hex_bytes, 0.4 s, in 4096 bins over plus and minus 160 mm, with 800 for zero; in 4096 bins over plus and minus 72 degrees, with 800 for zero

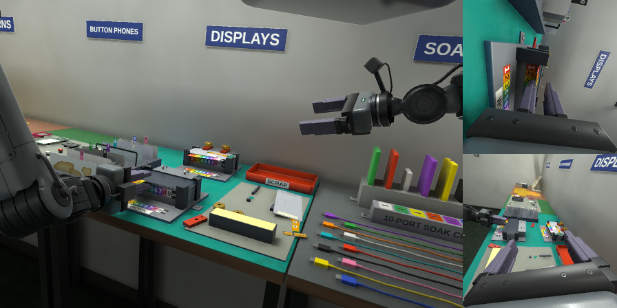R 189 65 650, -80 26 54, 43 -38 82, 94. L -184 255 653, 38 11 92, 4 -99 10, 20. Base. Camera 316, 3 25 97, 99 -10 0

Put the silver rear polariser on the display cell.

8008008008008008000008408FC6B48B9801805C98800800800
